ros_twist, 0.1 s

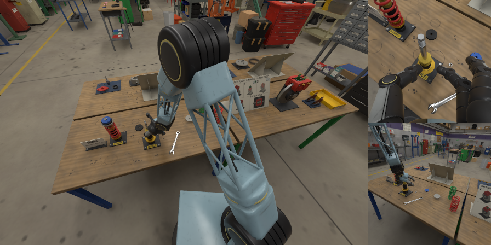R 586 459 169, 37 47 -80, 78 -63 0, 34, tips 0 -30 176, 30 94 176, 0 27 178, -30 94 177. Camera 17 207 935, 65 4 -76, 5 -100 0

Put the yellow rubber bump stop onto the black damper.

twist: {linear: {x: 0.026, y: -0.231, z: 0.038}, angular: {x: 0.05, y: -0.05, z: -0.38}}
gripper: {position: 0.047}
thumb: {thumb_x: 0.000, thumb_y: -0.032, thumb_z: -0.001}
index: {index_x: 0.000, index_y: 0.063, index_z: -0.037}
middle: {middle_x: 0.000, middle_y: 0.033, middle_z: 0.000}
ring: {ring_x: 0.000, ring_y: 0.068, ring_z: -0.036}
